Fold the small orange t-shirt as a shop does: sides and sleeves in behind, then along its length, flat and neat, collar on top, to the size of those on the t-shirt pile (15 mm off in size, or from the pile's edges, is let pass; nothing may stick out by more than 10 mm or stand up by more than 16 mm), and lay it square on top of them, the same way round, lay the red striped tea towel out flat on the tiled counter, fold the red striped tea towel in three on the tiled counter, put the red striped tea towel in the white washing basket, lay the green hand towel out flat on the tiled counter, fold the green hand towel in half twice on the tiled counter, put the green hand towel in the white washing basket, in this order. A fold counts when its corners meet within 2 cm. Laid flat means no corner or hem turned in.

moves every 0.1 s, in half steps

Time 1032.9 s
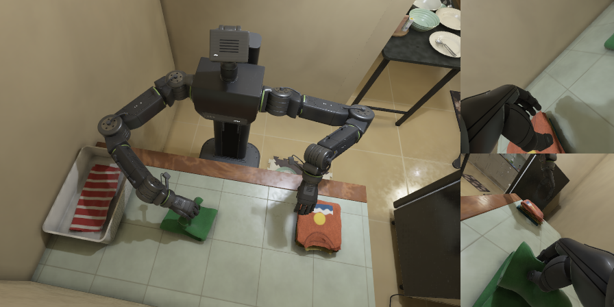C562 R468741314521598493593478470001t516536603i519552607m503548606r489540602l477541592e393706382 L565721316499600492521509597040t513487605i518434605m503434605r490434602l477432592e625697392

R481532509497500492500
R482530507497502492500
R483530508499502493500
R488528508499500493500
R491524507498500495500e493510510
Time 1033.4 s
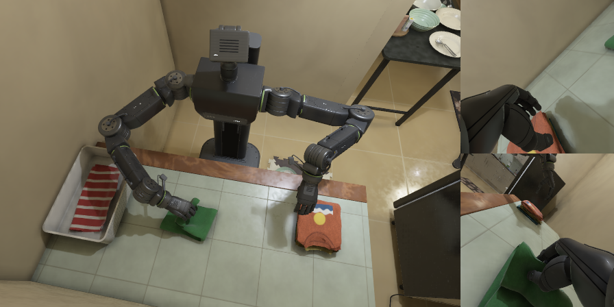C562 R464748315527596491591472470001t516536603i519553607m503548606r489540602l477541592e390711386 L565721316499600492521509597040t513487605i518434605m503434605r490434602l477432592e625697392

R494516504e498508504
Re499502502
hold
R499500502
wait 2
Rt501525486i497477491m501490495r500503501l498503501
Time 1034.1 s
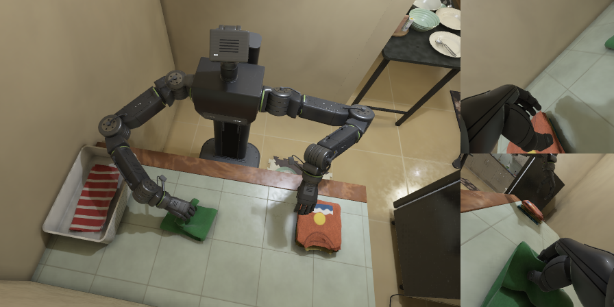C562 R464750315528596491591471470001t517537603i519553607m503548606r489540602l477541592e389712386 L565721316499600492521509597040t513487605i518434605m503434605r490434602l477432592e625697392

R497498503t498503498i498496498m500506499r499513503l496513503
Rt496475502i499518499m500523499r499531502l497528501
R496498505t495465501i498523498m500525499r499529500l502528498
R496498505t497463499i498525497m500520499r501519498l502521497
R494498504t499482499i498512498m500511499r502510498l501513497
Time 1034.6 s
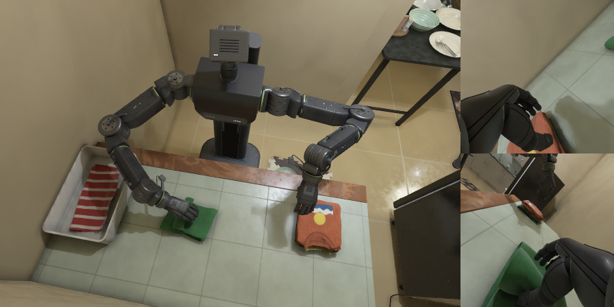C562 R463750316528596491591471470056t513505605i519575606m503573606r488572604l476572592e389712387 L565721316499600492521509597040t513487605i518434605m503434605r490434602l477432592e625697392

Rt500495500i499504500r501507498l501507498
R495498502i500499501
R495498502
R495498502t500501500i500499500
R496498505
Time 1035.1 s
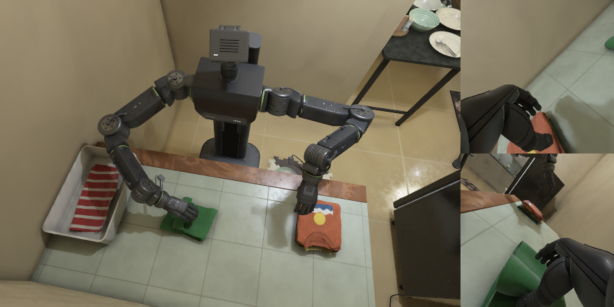C562 R462750316528596491591471470065t513500605i518578606m503578605r489579602l477579590e389712387 L565721316499600492521509597040t513487605i518434605m503434605r490434602l477432592e625697392

R496498505
hold
hold
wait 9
R490498502500500504500t500494500i500506500m500506500r500506500l500505498
R481498505502500510500t500489499i500511499m500511501r500509500l500507496
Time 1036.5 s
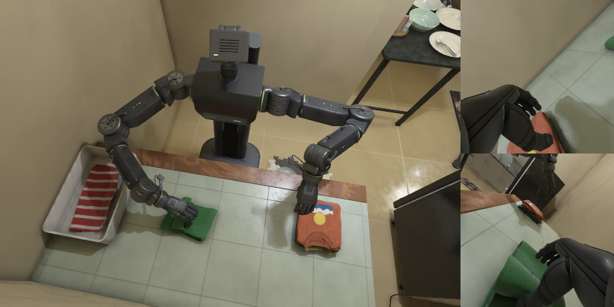C562 R461749316527596491591472470073t513496605i518582606m503582605r489582602l477582589e388712388 L565721316499600492521509597040t513487605i518434605m503434605r490434602l477432592e625697392

R475498507504498517500m500510500l500507496
R475500507507498520500r500505500l500505497
R482500507508500523500r500503500
R487500505508500523500
R491500505507500525500
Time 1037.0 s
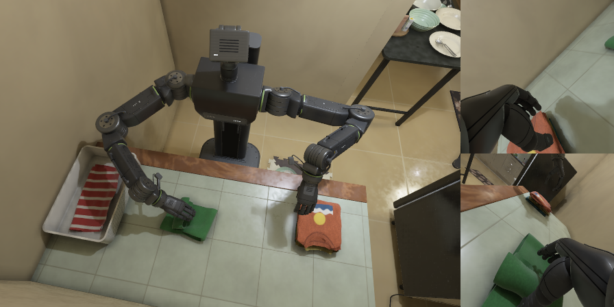C562 R456750317512599496594487469081t513490603i518589604m503590605r489590602l477585587e389708387 L565721316499600492521509597040t513487605i518434605m503434605r490434602l477432592e625697392

R494500504507500525500
R495502502508500523500
R497502501508500523500
R497502501507500520500e518476477
R499502502506500518500
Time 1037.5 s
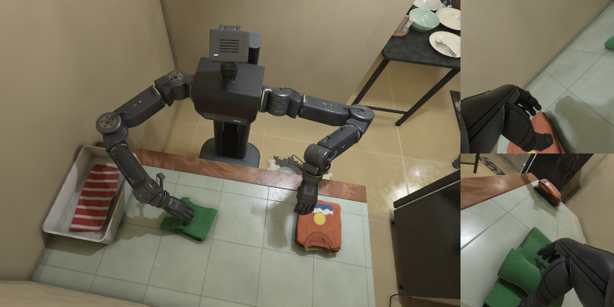C562 R455751317496600501595504469081t513490603i518589604m503590605r489590602l477585587e392703383 L565721316499600492521509597040t513487605i518434605m503434605r490434602l477432592e625697392

R499500502503500512500
hold
hold
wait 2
Rl499502499
hold
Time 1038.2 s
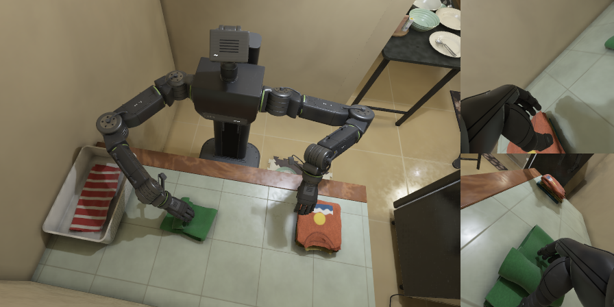C562 R455751317492600502595509469081t513490603i518589604m503590605r489590602l477587586e393701381 L565721316499600492521509597040t513487605i518434605m503434605r490434602l477432592e625697392

hold
R499500502501500503500
R499500502502500505500
R500500500503500508500
R500500500502500510500
R500498500502500510500
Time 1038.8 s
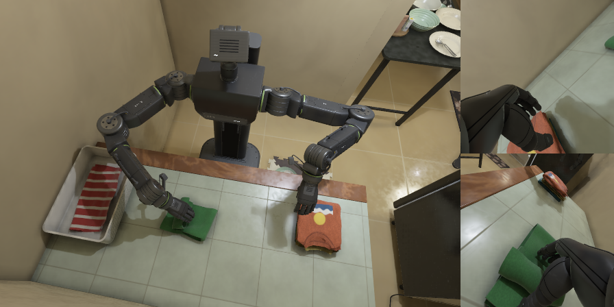C562 R455751317489599504594512469081t513490603i518589604m503590605r489590602l476588586e394701380 L565721316499600492521509597040t513487605i518434605m503434605r490434602l477432592e625697392

R498498499503500512500
R497500501503500512500
R497500501503500512500
R497502501503500512500
R495500502503500512500
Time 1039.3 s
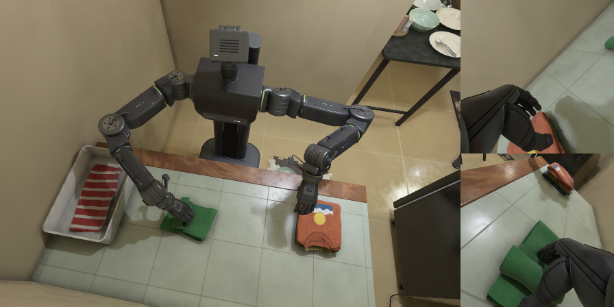C562 R454751317479598507593522470081t513490603i518589604m503590605r489590602l476588586e397699378 L565721316499600492521509597040t513487605i518434605m503434605r490434602l477432592e625697392

R485500504502500510500
R476500509503500508500
R469500511
R464500513
R467500512
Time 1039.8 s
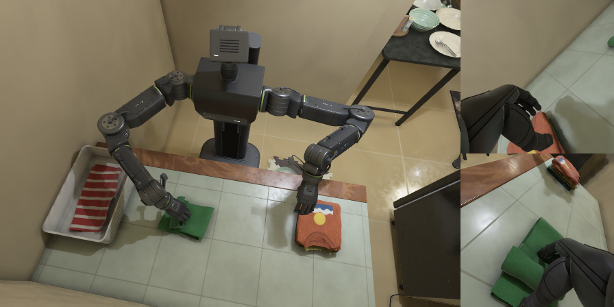C562 R450751318474596508592527470081t513490603i518589604m503590605r489590602l476588586e395698379 L565721316499600492521509597040t513487605i518434605m503434605r490434602l477432592e625697392

R469500511m501499500
R472498510
R475498507
R482498506m500499501
hold
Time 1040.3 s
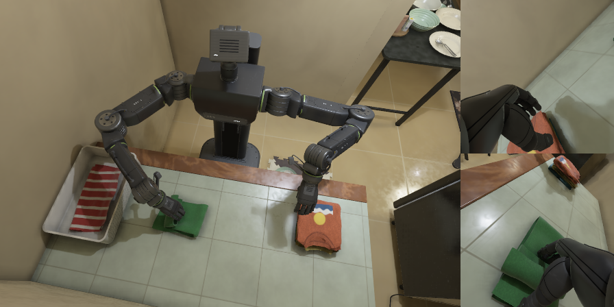C562 R444751320474596508592527470081t513489603i518589604m504590605r489590602l476588586e392698382 L565721316499600492521509597040t513487605i518434605m503434605r490434602l477432592e625697392

hold
Rm500498500
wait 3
Rm499500500 L482500501497506501500t500497500i500502500m500502500r500502500l500502500
L464502502497514501500t500491500i500508500m500508500r500508500l500507500
L449504502495520502500t500488500i500512500m500512500r500512500l500511500
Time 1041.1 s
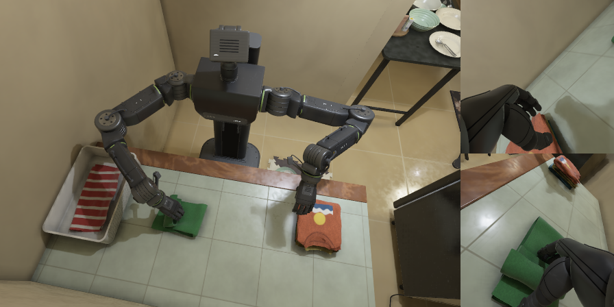C562 R444751320474596509592527470081t513489603i518589604m503589605r489590602l476588586e392698382 L562722316498600491524509597034t513484605i518437605m503437605r490437602l477435592e625697391

L443504502495522502500t500488500i500512500m500512500r500512500l500511500
L436506501494524504500t500494500i500507500m500505500r500506500
L433508499494526504500t501491497i499504499m500502499r500505500l500506500
L428510500491528505500t500499500i500502500m500502500r500502500l500503500
L424510500491530505500t500497499i500502500m500501500r500503500l500503500
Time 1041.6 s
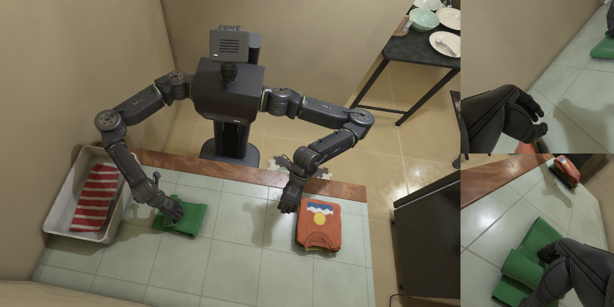C562 R444751320474596509592527470081t513489603i518589604m503589605r489590602l476588586e392698382 L549723315494599487541514590009t513470603i518449605m503448605r490449602l476448592e622695385

L421512501491532505500t501486495i500508498m500504499
L419512500491532505500t500501500i500501500m500502500
Rm500501500 L416514499491532505500t500498500i500502500m500501500e474484454
Re503492499 L414516498492532508500t501488495i499507497m500504498e469488450
L411516499492530509500t500503501i500499500m500500501e466492448
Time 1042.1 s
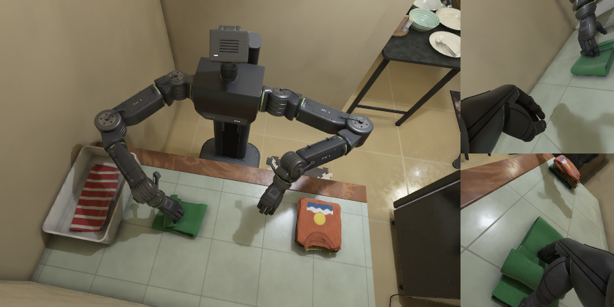C562 R444751320474596509592527470081t513489603i518589604m503590605r489590602l476588586e392698382 L531726315488598484560521577000t513463602i517454604m503452604r490451602l476449592e617693376

Rm501500500 L411518499492530509500t501494498i500504499m500503500e466498448
L409520498491530511500t500508503i500498501m500499501e460500446
L409522498491530511500t500498500i500501500m500501500
L409524498493530512500t499506502i500498501m500498501
L409526498493530512500i500498501
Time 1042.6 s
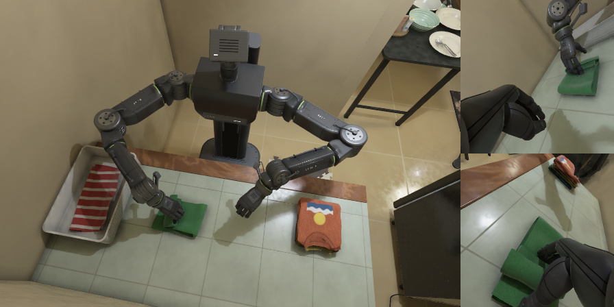C562 R444751320474596509592527470081t513489603i518589604m504590605r489590602l476588586e392697382 L514730314478596482572528563000t513465603i518454605m503453605r490451602l476449592e609693365

L412526497491528511500m500499500
Rm499500500 L412528497491528511500
L414528498491528511500
L418528498492526509500e442510453
Re500506500 L422530499494522508500e442512458
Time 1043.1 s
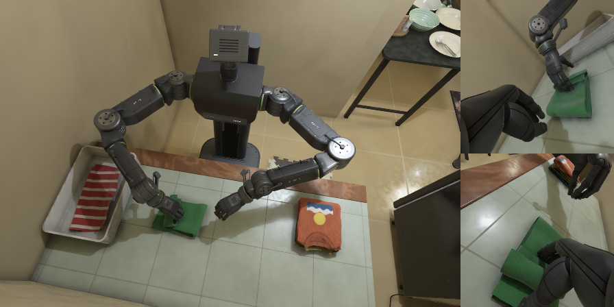C562 R444751320474596509592527470081t513489603i518589604m503590605r489590602l476588586e392697382 L493737313466593483582538543005t512469604i518452606m503451605r490451602l476449592e598696354

L425530498495518507500
L428532500497514507500
L432530497498510506500
L437532499498506506500
L442532499497506503500
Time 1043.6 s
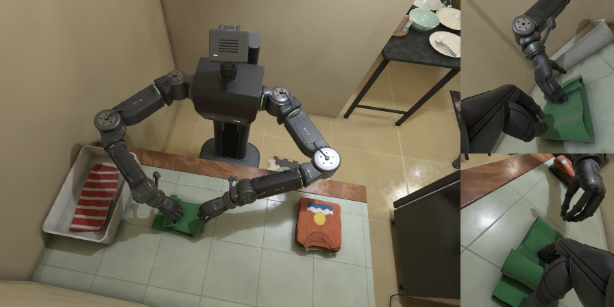C562 R444751320474596509592527470081t513489603i518589604m503590605r489590602l476588586e392698382 L478744312461591485584542533005t512469604i518452606m503451605r490451602l476449592e585701346

L447532501498506504500
L454528500
L469518502
hold
L495500502497500501500
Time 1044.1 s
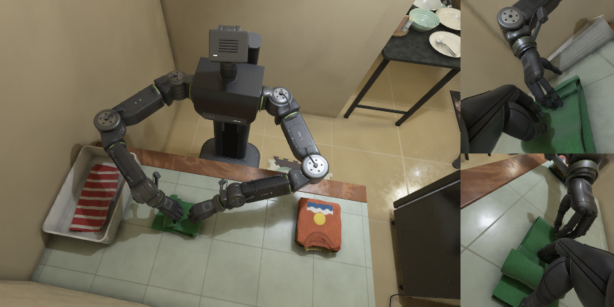C562 R444751320474596509592527470081t513489603i518589604m503590605r489590602l476588586e392698382 L469749312459590485585543531005t512469604i518452606m503451605r490451602l476449592e578706343

hold
hold
hold
Rm501500500 L501502503
L501506503
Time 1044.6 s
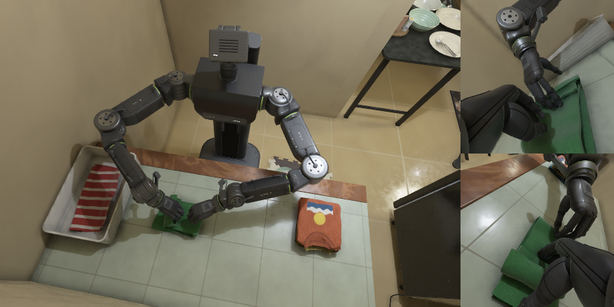C562 R444751320474596509592527470081t513489603i518589604m503590605r489590602l476588586e392698382 L469749312459590485585544530005t512469604i518452606m503451605r490451602l476449592e578706343

L501510503
Rm500499500 L501512503
L501512503
L501514503
L501514503
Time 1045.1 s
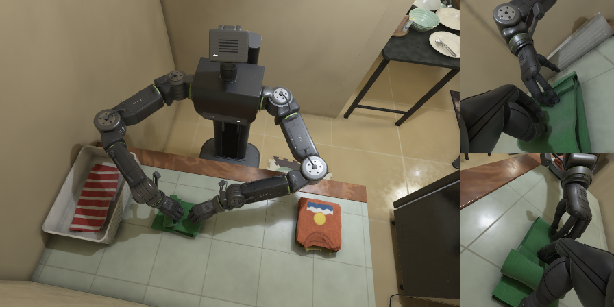C562 R444751320474596509592527470081t513489603i518589604m504589605r489590602l476588586e392698382 L469752312459590485585544530005t512469604i518452606m503451605r490451602l476449592e578708344

L501512503
L501512503
L501512503
Rm499500500 L501512503
L501512503
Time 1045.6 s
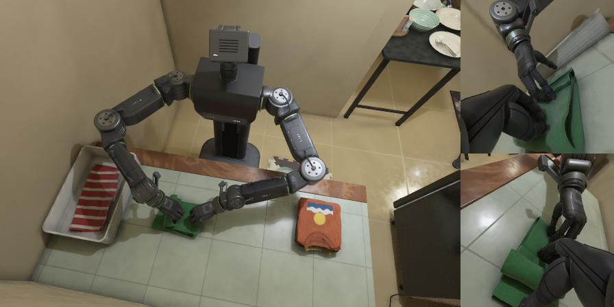C562 R444751320474596509592527470081t513489603i518589604m503590605r489590602l476588586e392698382 L469754312459590485584544530005t512469604i518452606m503451605r490451602l476449592e578711344

L501514503
L499514502t501502501
L499498502
hold
Lt501505501
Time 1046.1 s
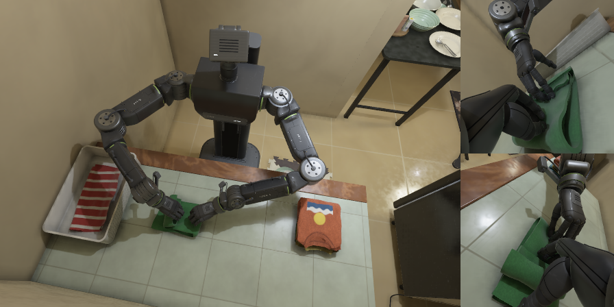C562 R444751320474596509592527470081t513489603i518589604m503590605r489590602l476588586e392698382 L469755312459590485585544530004t512468604i518452606m503451605r490451602l476449592e578711344

hold
Rm501500500 L501500503
Lt501505501
hold
R497498503 Lt501505502
R494498504m500499500
R489498504
R488498503
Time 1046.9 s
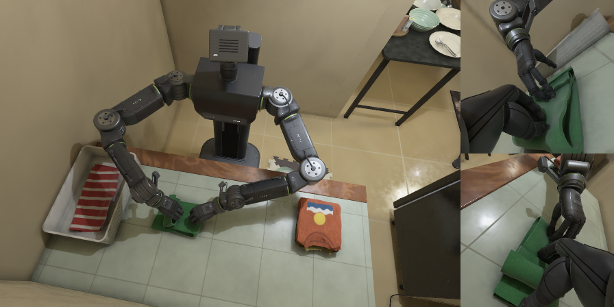C562 R443751320474596508592527470081t513489603i518589604m504590605r489590602l476588586e392698383 L469755312459590485584544530005t513469605i518452606m503451605r490451602l476449592e578711344

R485498504 Lt500505501
R483498504 Lt500506501
R482498506
R481498505
R481498505m499500500
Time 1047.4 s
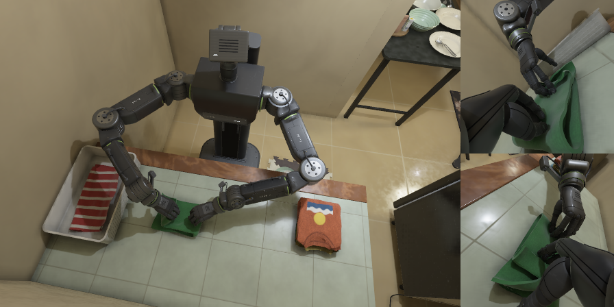C562 R439751320474596508592527470081t513489603i518589604m504589605r489590602l476588586e390698384 L469755312459590485584544530005t513469605i518452606m503451605r490451602l476449592e578711344

R482498506
R482498506 Lt500506501
R484498506
R484498506m501500500
R487498505
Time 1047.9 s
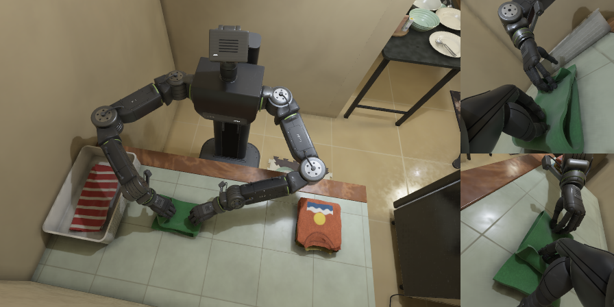C562 R435751321474596508592527470081t513489603i518589604m503590605r489590602l476588586e388698386 L469755312459590485584544530006t513470604i518452606m503451605r490451602l476449592e578711344

hold
R497498503
hold
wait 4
R504498502
hold
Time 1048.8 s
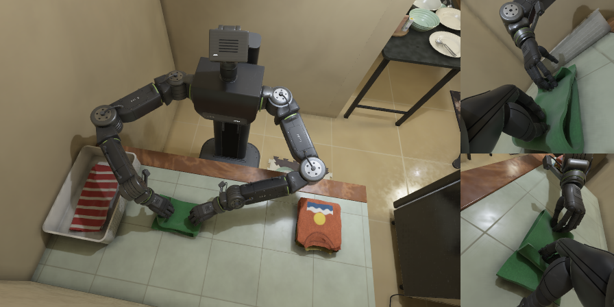C562 R434751322474596509592527470081t513489603i518589604m504590605r489590602l476588586e388698387 L469755312459590485585544530006t513470604i518452606m503451605r490451602l476449592e578711344

hold
hold
R497500501
R493500501
R488500503499502502500
R488500503
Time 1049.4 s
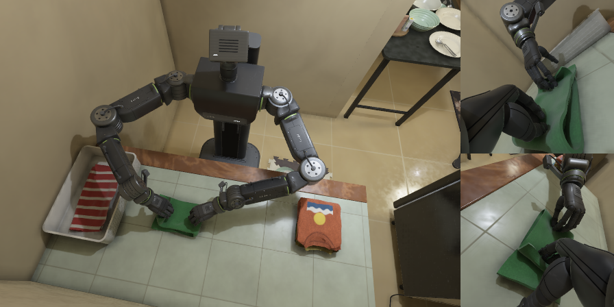C562 R433751322474596509592527470081t513489603i518589604m504590605r489590602l476588586e388698387 L469755312459590485584544530006t513470604i518452606m503451605r490451602l476449592e578711344

R485500504
R483500504
R481498505
R482498506 Lt500506502
R482498506m499500500
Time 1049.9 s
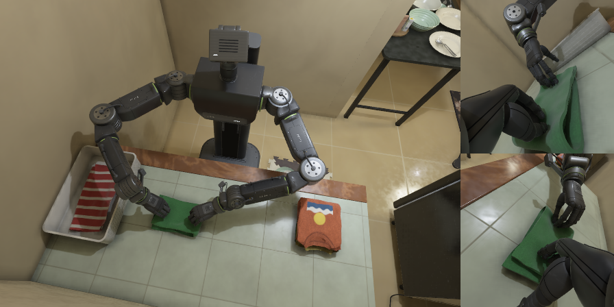C562 R429751322474596508591528470081t513489603i518589604m504590605r489590602l476588586e386699389 L469755312459590485584544530006t513470605i518452606m503451605r490451602l476449592e578711344

R483500504
R483500504 Lt500506501
R485500504
R487498505
R489498504m501499501
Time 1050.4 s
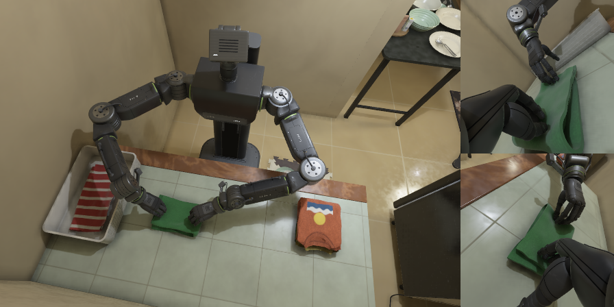C562 R426751323474596508591528469081t513489603i518589604m503590605r489590602l476588586e385699391 L469755312459590485584544530006t513470605i518452606m503451605r490451602l476449592e578711344

hold
R497500503 Lt500506501
hold
Rm500499500
hold
Lt500506501
hold
Rm499499500
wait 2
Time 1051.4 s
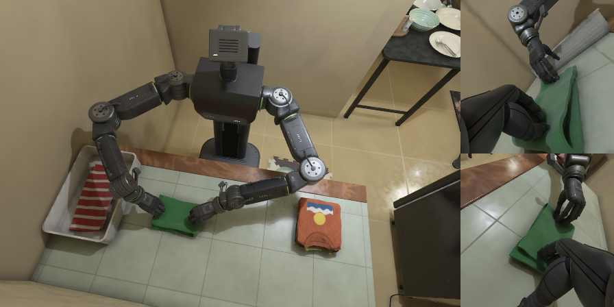C562 R425751323474596508591528470081t513489603i518589604m503589605r489590602l476588586e384699392 L469755312459590485584544530006t513470604i518452606m503451605r490451602l476449592e578711344

R499490502499500497500
R497484501500500496500
R495476502499500493500e498488504
R492474503497500492500m500501500
R487474505497500492500
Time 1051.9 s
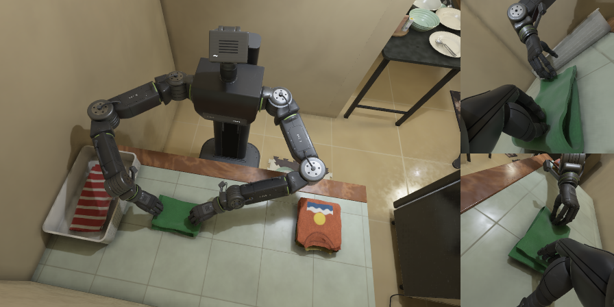C562 R424748323477597508592524469081t513489603i518589604m503589605r489590602l476588586e384698393 L469755312459590485585544530006t513470604i518452606m503451605r490451602l476449592e578711344

R482474506498500490500
R481478505498500490500
R482484506497500492500
R488490503498500495500
hold
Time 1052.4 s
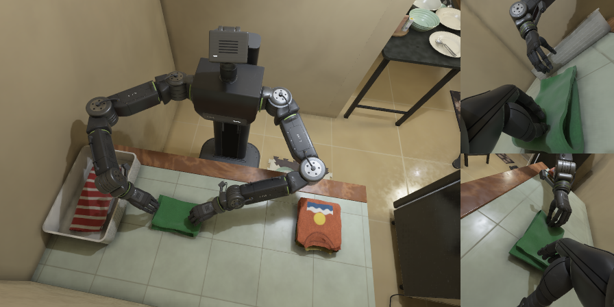C562 R420744324483598505593518469081t513489603i518589604m503590605r489590602l476588586e382698396 L469755312459590485585544530006t513470604i518452606m503451605r490451602l476449592e578711344

hold
hold
Lt500505501
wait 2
R507498503499498497500 L506502501
R514500504499498493500 L511502500
R518502503498496490500 L515502500
R520502504497496488500 L518502499
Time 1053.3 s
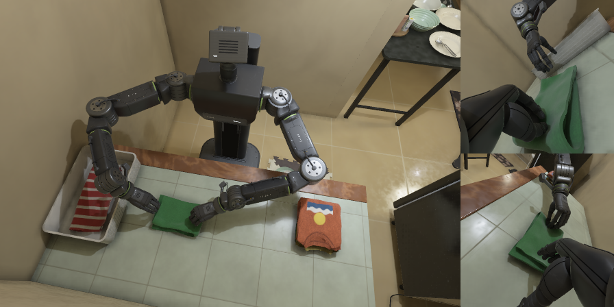C562 R421744324486599505594514470081t513489603i518589604m503590605r489590602l476588586e382698397 L470755312459590485584544530006t513470604i518452606m503451605r490451602l476449592e579711344

R523502503495496487500 L520502500
R524504504496496485500 L520502498t499505502
R524506504494494484500 L523502497
R525506502494494482500 L523502497t498506501
R523508501494496482500 L523502497
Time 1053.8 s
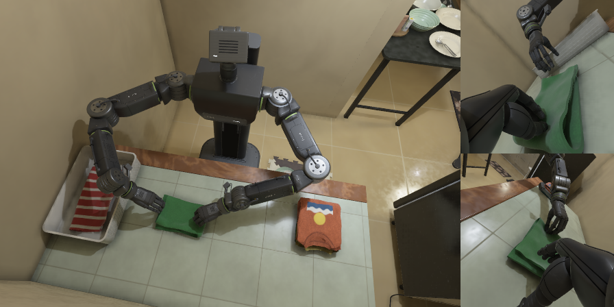C562 R426745324497600501596503473081t513489603i518589604m503590605r489590602l476588586e381701398 L474755311459590485584544530005t513469605i518452606m503451605r490451602l476449592e582709345

R524506499496496483500 L525502498
R522508499496496483500 L525502498
R522508499496496483500 L523502497
R522510501496498485500 L520502498
R520510500496498485500 L520502498
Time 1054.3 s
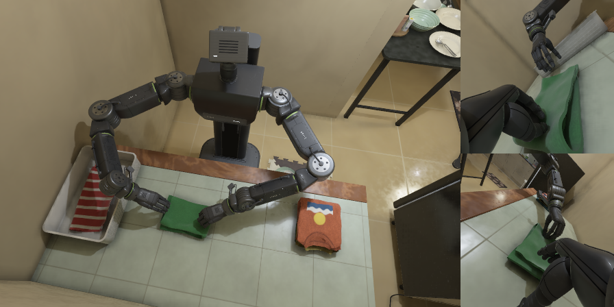C562 R431747324509600498597490476081t513489603i518589604m503590605r489590602l476588586e381705398 L478755310459590485584544530006t513470604i518452606m503451605r490451602l476449592e585707346

R518510499497498488500 L520502500
R514508497497498488500 L517502501
R511506500
hold
L504504502
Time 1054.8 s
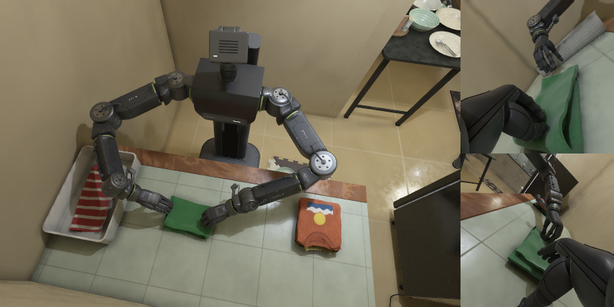C562 R434749323517599496596483477081t513489603i518589604m503590605r489590602l476588586e381707398 L481755310459590485584544530006t513470604i518452606m503451605r490451602l476449592e586705347

hold
R502498501
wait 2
Rt500516501i501508496m501514496r499513495l497506496
Rt499525502i501507497m501515495r499515494l497505497
Rt499529501i501507497m500513495r499514493l497505496
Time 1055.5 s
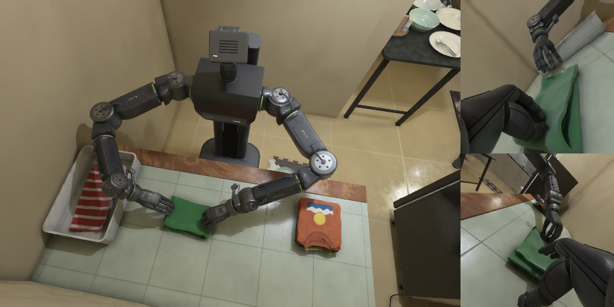C562 R434749323517598496596483477078t512508605i518594602m504603602r488603597l474592583e381707398 L481755310459590485584544530005t513470604i518452606m503451605r490451602l476449592e586705347

Rt500521499i501506497m500508497r499508496l498505496 Lt499506502
Rt501512499i501507496
Ri501506496m500504499
Ri501506496m500504499
Ri501506496 L502502501t499507501
Ri500506496
Ri500506496
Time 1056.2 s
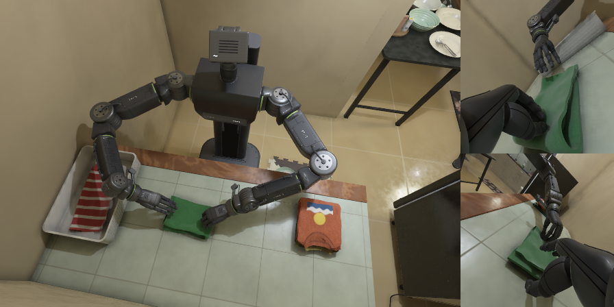C562 R434749323517598496596483477070t513524604i520601599m503612599r487609594l472597579e381707398 L481755310459590485584544530005t513469605i518452606m503451605r490451602l476449592e586705347

Ri500506496 Lt498507501
Ri501506496
Lt498507501
hold
R504502502t500501500
R506508502
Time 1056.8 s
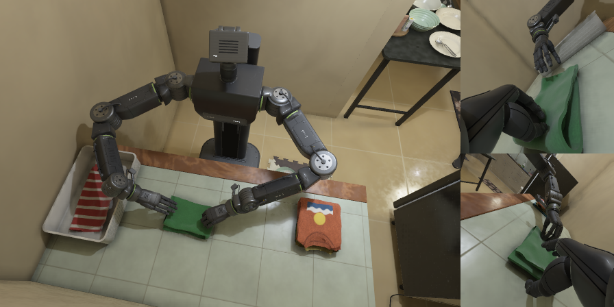C562 R434749323517598496596483477072t513524604i520606595m503612599r487609594l472597579e381707398 L481755310459590485584544530006t513470604i518452606m503451605r490451602l476449592e586705347

R506512502
R508514501499500497500i500501499
R508514501
R510514502
R510514502i500503498
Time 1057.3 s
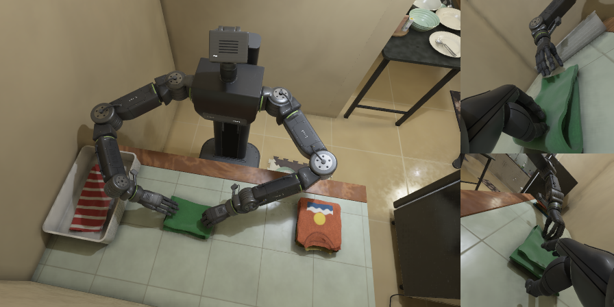C562 R436752323518598496596481477071t513525604i520605596m503612599r487609594l472597579e381709398 L481755310459590485585544530006t513470604i518452606m503451605r490451602l476449592e586705347

R511514500499498497500e505502493
R511514500i500502498
R511514500
R511514500
R511514500
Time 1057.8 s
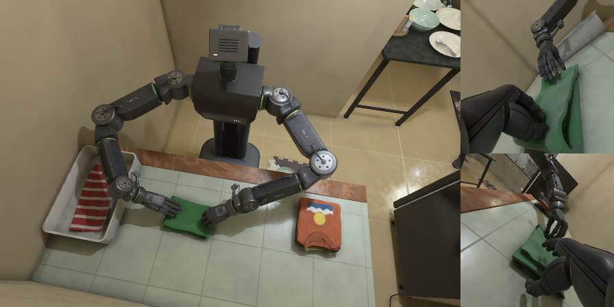C562 R438755323519598496596480478072t513525604i520607594m503612599r487609594l472597579e382709397 L481755309459590485584544530006t512470604i518452606m503451605r490451602l476449592e586704347

R511514500
R513514499 Lt499506502
R513510499 Lt499505502
R516504498
R518502499
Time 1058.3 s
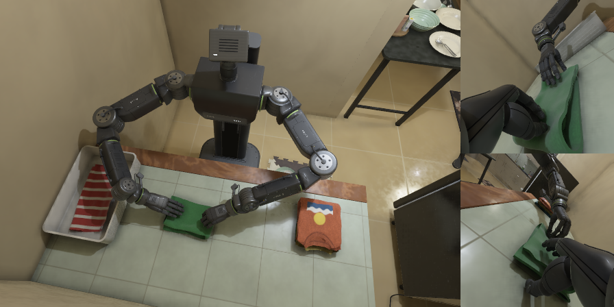C562 R440758323519598496596480478072t513525604i520607594m503612599r487609594l472597579e383711396 L481755309459590485584544530006t513470605i518452606m503451605r490451602l476449592e586704347

R519500497 Lt499506501
R518498499
R516496498 Lt499506500
R513492499
R511486500
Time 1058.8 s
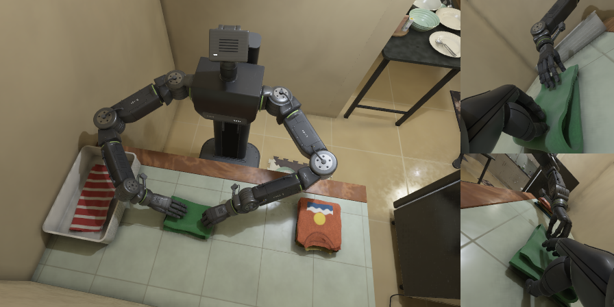C562 R443758322519598496596480478072t513525604i520607594m503612599r487609594l472597579e384711394 L481755309459590485584544530006t513470604i518452606m503451605r490451602l476449592e586704347

R509482499
R509482499
R506486501
hold
hold
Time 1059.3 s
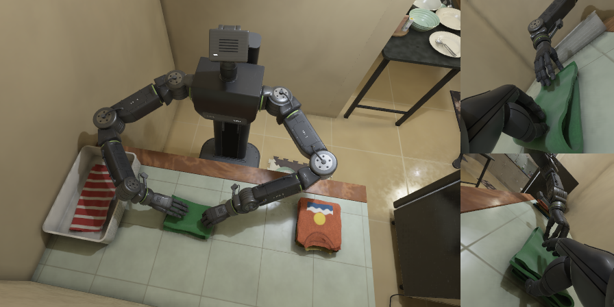C562 R445755322519598496596480478072t513525604i520607594m503612599r487609594l472597579e384710394 L481755309459590485584544530006t513470604i518452606m503451605r490451602l476449592e586704347

hold
R502498501
Lt499505501
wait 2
R506496501499502497500
R509496499498502495500 Lt499504502
R511494500499502493500
R513494499497500492500
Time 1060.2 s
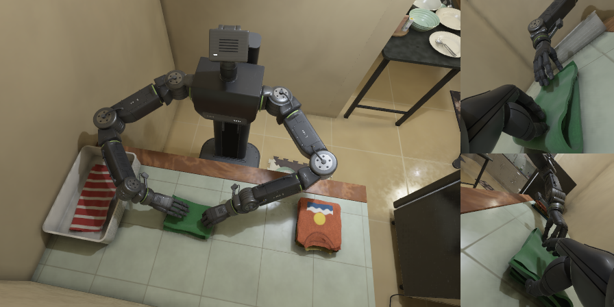C562 R446754321521598495595478478072t513525604i520607594m503612599r487609594l472597579e384710394 L481755309459590485584544530005t513470605i518452606m503451605r490451602l476449592e586704347

R513494499498500490500
R513496499498500490500
R512496498499500493500
R513496499499500493500
R513496499499500493500 Lt499505500
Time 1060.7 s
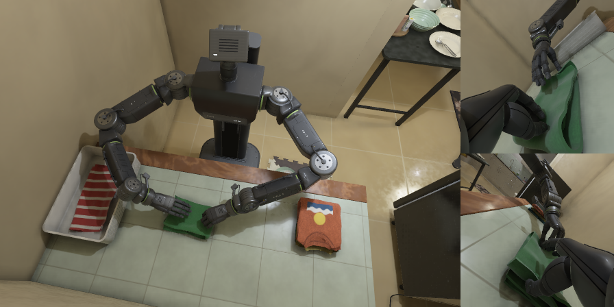C562 R449753321527596493593472478072t513525604i520607594m503612599r487609594l472597579e384712394 L481755309459590485584544530005t513470605i518452606m503451605r490451602l476449592e586704347

R512498498498500490500
R511498500498500490500
R511500500
R508500501498500495500
Lt499505501
